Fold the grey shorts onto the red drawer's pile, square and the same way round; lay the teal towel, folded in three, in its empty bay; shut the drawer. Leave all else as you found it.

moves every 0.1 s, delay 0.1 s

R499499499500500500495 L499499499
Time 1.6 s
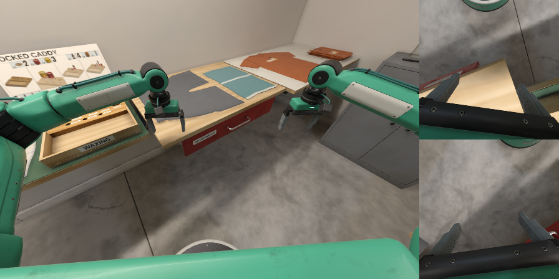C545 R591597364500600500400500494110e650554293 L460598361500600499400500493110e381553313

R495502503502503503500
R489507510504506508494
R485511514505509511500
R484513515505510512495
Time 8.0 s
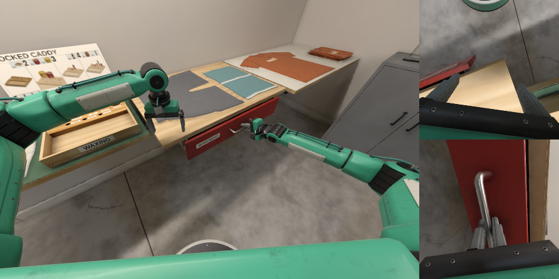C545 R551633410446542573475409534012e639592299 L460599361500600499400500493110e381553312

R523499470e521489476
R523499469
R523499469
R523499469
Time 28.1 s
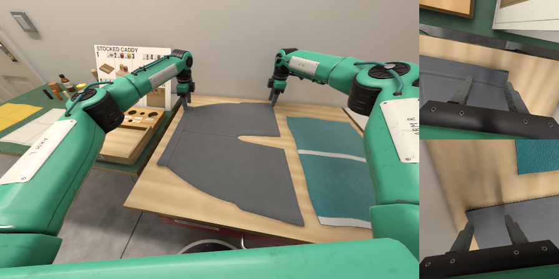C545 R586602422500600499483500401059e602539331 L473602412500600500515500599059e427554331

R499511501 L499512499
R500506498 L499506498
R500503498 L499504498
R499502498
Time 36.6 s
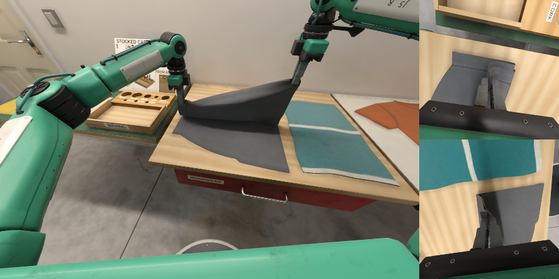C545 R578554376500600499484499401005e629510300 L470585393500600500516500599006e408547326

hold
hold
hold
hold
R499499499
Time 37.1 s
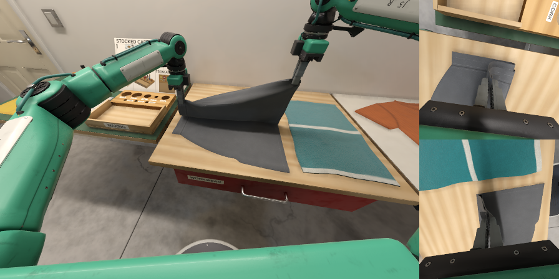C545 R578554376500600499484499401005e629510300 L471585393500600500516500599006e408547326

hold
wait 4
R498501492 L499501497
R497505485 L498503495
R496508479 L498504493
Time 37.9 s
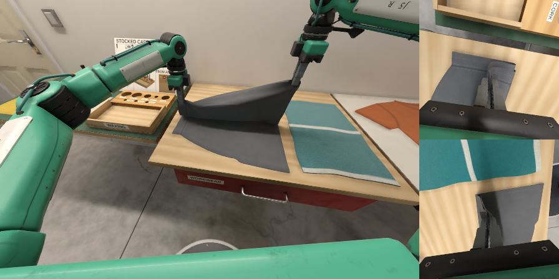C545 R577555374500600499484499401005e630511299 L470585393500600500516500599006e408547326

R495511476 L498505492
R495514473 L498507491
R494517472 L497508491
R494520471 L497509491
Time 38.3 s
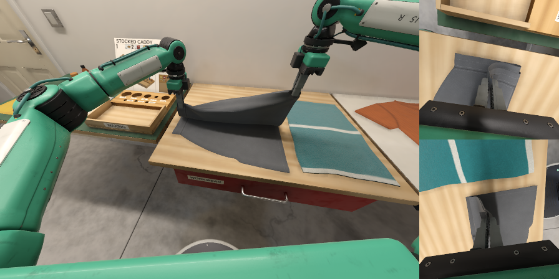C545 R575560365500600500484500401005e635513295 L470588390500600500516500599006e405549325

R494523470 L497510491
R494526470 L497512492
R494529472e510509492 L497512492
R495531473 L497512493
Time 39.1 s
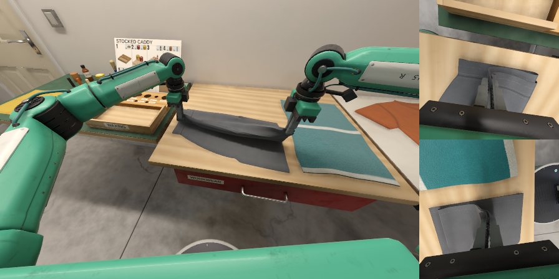C545 R571585343500600500484500401005e645522288 L469598384500600500516500599006e399555324

R497532485e503509502 L498512496
R497530488e501508504 L498510496
R498527490e500507504 L498509497
R498523493e500508505 L498507498
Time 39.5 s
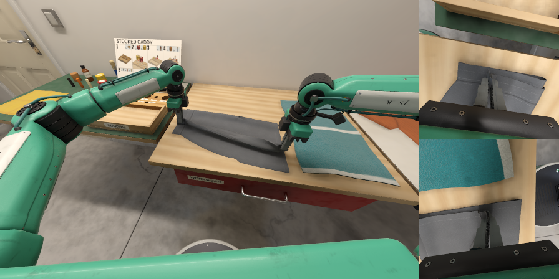C545 R570599337500600499484499401005e647527288 L468604383500600500516500599006e398558323

R499518495e501510505 L499506499
R499510497e501508504 L499503499
hold
hold
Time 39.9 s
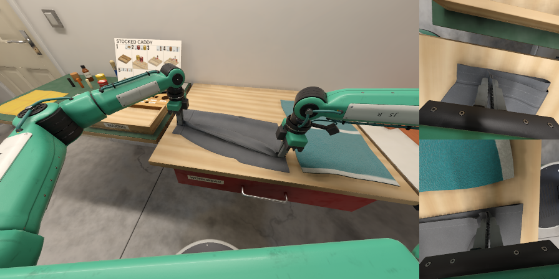C545 R570605336500600499484499401005e647530289 L468606383500600500516500599006e398560323

hold
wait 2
R500502499 L499502500
R501504499 L499503500
R502505499 L499504500
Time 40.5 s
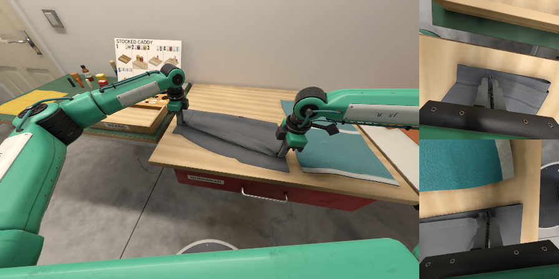C545 R570605336500600499484499401005e648531290 L468606383500600500516500599006e398560323

R502505499 L499504500
R502504500 L499504500500500500500
hold
hold
hold
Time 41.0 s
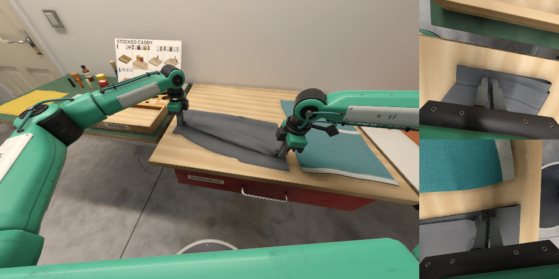C545 R570606336499600500484499401005e648531290 L468607383500600500516500599006e398560323

R501502500 L499502500
R501501499500500499513 L499501499500500500512
R501501497 L499501497
R500500495500500500517 L499501495500500500518
R498498492 L498498491e497497499
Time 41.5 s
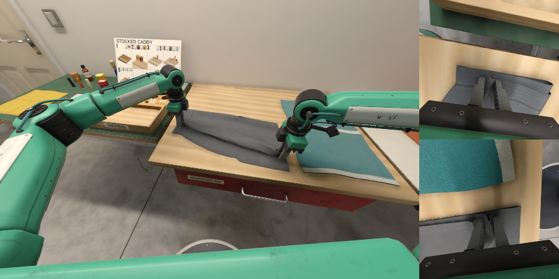C545 R570607335500600499484499401028e648531289 L468607382500600499516501599028e397560322

R498498490500500500514 L498498490501500500514
R498499490 L498499490
R498499490 L498500489500500500500
R497499489 L497499488
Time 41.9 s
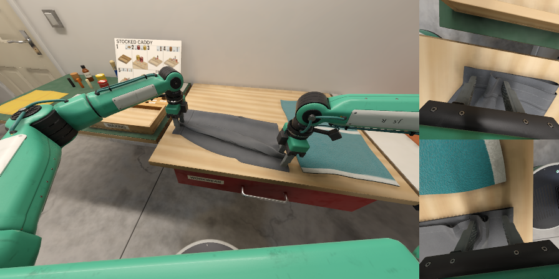C545 R570607332500600499484499401048e649532288 L467607379500600500516500599049e395560321

R497499487 L497499487
R497499486 L497499486
R497499485 L497500485
R497499485 L497500485
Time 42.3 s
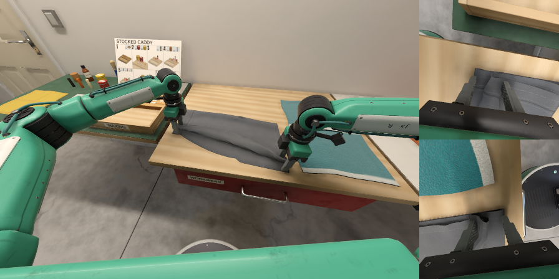C545 R569607327500600499484499401048e650533286 L466607374500600500516500599049e391560320

R497499485 L497499486
R498499490 L498499491
hold
hold
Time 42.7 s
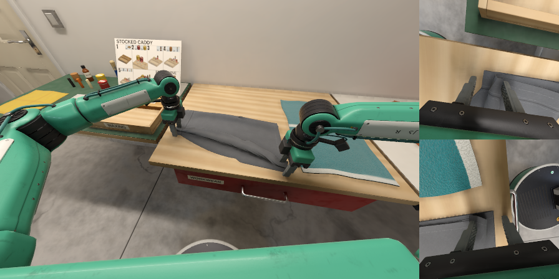C545 R568607322500600499484499401048e651533285 L465607369500600500516500599049e388561318

hold
R500500494500499500500 L498499493
R500500489500497500500 L497499488
R500499485500495500500 L496499486
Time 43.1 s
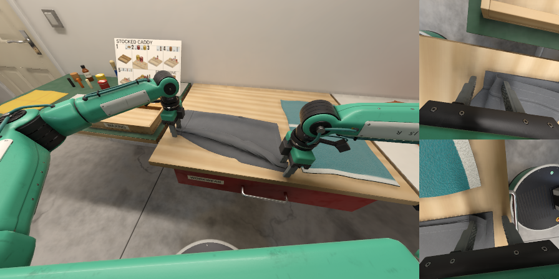C545 R568607321500600499485499401049e651534284 L465607368500600500516500599049e388561318

R500499485500495500500 L496500487
R500499486500495500500 L496500487
R501499487500495500500 L496500486e492498495
R501499486500495500500 L496500486
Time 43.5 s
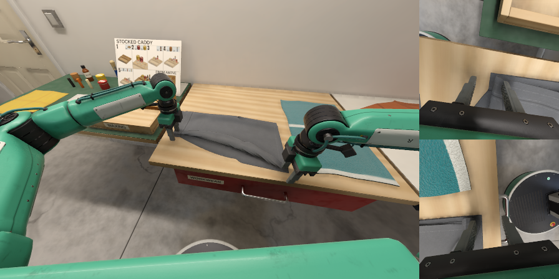C545 R568607315500600499492499400048e653535282 L464607363500600500516500599049e385561316

R500499486500496500500e503507496 L496499487
R500499489500496500500e503506497 L496499487
R500500492500497500500e502504498 L496500488
R500500495500498499500e500501501 L498501491
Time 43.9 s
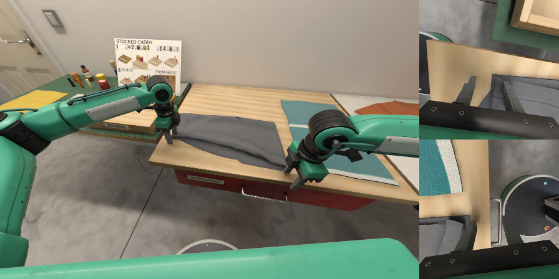C545 R569607310500600499498499400048e655538279 L462607358500600500516500599049e381560314

L499500496
R499499499500500500500
hold
R500497500500499500504 L500497499500499500504
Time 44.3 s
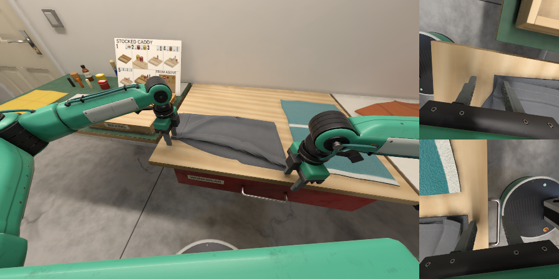C545 R569607310500600499499499400048e655538279 L462607356500600500516500599049e380560313

R501485503500496500500 L501485500500495500500
R501475507500492500504 L502474501500491500506
R500478510500489500500 L504476502500488500500
R500488513500487500504 L506486504500486500504
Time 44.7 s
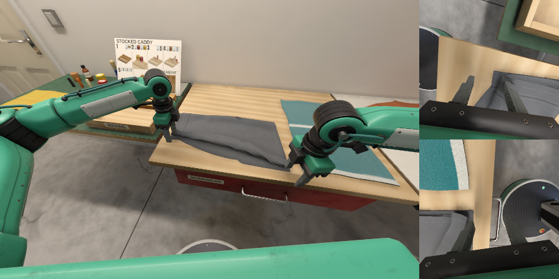C545 R569600312500600499507499400056e655537278 L463600357500600500507500600056e381558313

R498493516500487500500 L508494506500485500500
R497495517500487500504 L510496507500486500504
R496495518500487500500 L511496508500486500500
R495496518501487500503e491491513 L512496508500486500504
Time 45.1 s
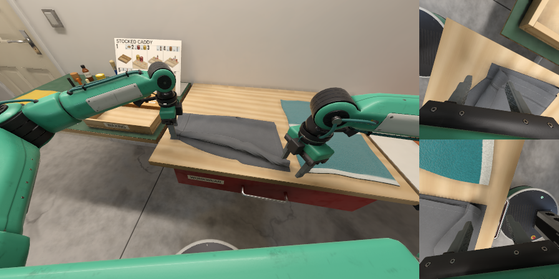C545 R569597319500600499526499404064e653535281 L467597360500600500486500599064e385556316

R494496519501487500500e490490514 L513496509500485500500
R493496520500487500504 L514497509500485499504
R493497521500487500500 L515497510500486499500
R492498521500487500504 L515498510501486500503
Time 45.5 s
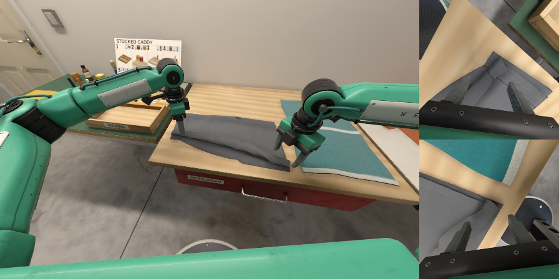C545 R566596327500600499544499410071e650532286 L473596364500600499465501594072e391555320

R492498521501487501500 L516498509501486500500e518496509
R492498520501488501504 L516498508500486500504e518496508
R492498520501488500500e488496515 L515498507500486500500e516497508
R492499519500487500503 L515499506500486500504
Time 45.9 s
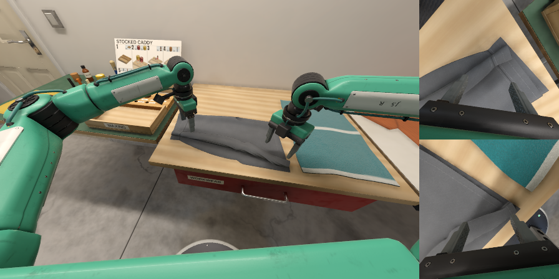C545 R563595336500600500560500420079e645529293 L479595368500600499447500585079e398553323

R492497519500487500500 L514498505501485499500
R492500517500487500504 L515500503500485500503
R491500518501487500500 L516500503500486500500
R491501518501487500503 L519500503500486500503
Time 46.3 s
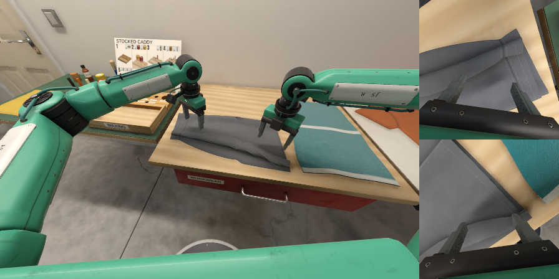C545 R560596345500600499574500433086e641529298 L486596370500600499430500571086e405553326

R490501519500487500500 L519502502501486500500
R489501519500487500503 L519502502501486500504
R489502518501487500500 L519503502500486499500
R490503517501487501504e486499514 L518503502500486499503
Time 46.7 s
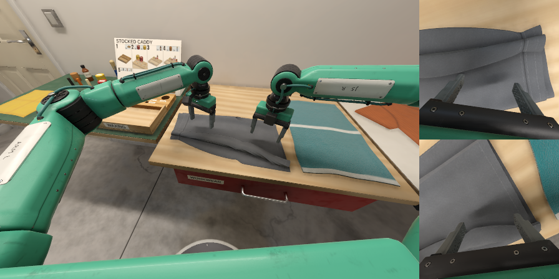C545 R556596353500600499586500449092e635529305 L494597372499600500417500555093e412553328

R491504515500487501500 L517504500500486500500
R492505513500487500503 L514505500500485500503
R493506510501487500500 L511506500500485500500e511500502
R495507507501488500500 L508507500501486500500
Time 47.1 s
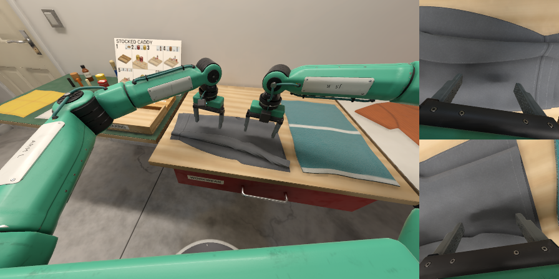C545 R553599359500600499594500466099e630529310 L501599373500600499407500536099e419555330

R497512503500488500500 L504512499501486500500
R498517501500488500500 L501517499500487499500
R499513499500492500500 L499513500500492499500
L499504500
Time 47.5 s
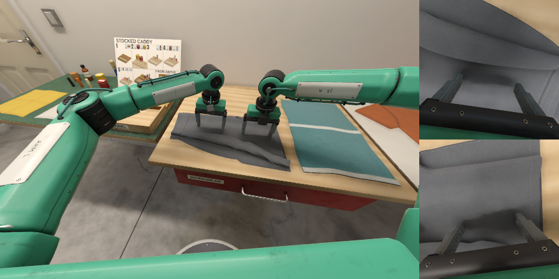C545 R552604361500600499599500483099e629532312 L503604373500600499402500517099e421556330

L499499498
L499499498500500500500
R499499499
R498500496 L498500496
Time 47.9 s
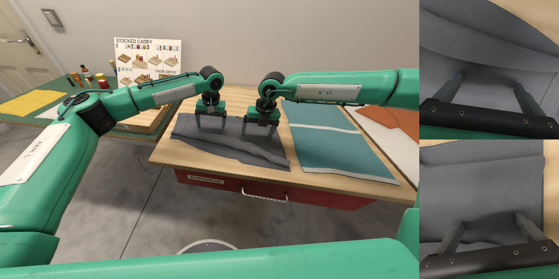C545 R552605361500600500599500484099e629532312 L503605373500600500401500516099e420556330

R498501491 L498500491
R498500487 L497499486
R497499484 L497499484
R496499482e502496498 L496499482
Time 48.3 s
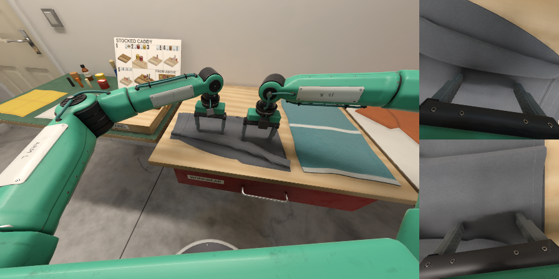C545 R551605357500600500599500484099e630532312 L502605369500600500401500517099e419557330

R496499482 L496499482
R496499482 L496499482
R497500482 L497500482
R497499482 L496499482
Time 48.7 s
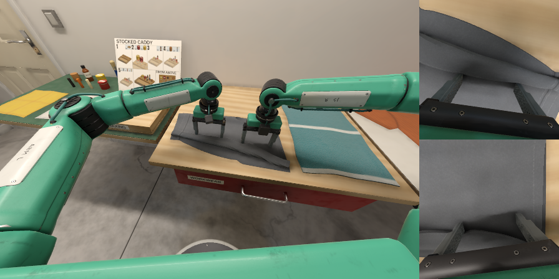C545 R550606350500600500599500484099e631532310 L501606362500600500401500517099e415558329

R496499482 L496499481
R496499482 L496499482
R497499483 L497499484
R497499485 L497499486
